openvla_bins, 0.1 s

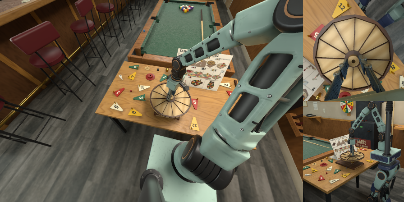R 138 -36 712, -1 52 86, -65 65 -40, 39. Base. Camera 750, 0 -52 -86

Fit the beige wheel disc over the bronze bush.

128 130 132 128 128 128 49 128 128 128
